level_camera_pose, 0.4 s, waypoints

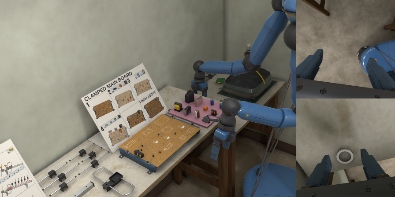R 192 1096 1763, -4 100 -3, 67 0 -75, 63. L 194 948 1083, -20 98 -1, 63 14 76, 94. Base. Camera 1174, -6 51 86, 99 12 0
R548774691496600497567500425063 L548737521480598499563514576094 B500500500

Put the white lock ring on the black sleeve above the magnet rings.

R541780687500600500574500433063
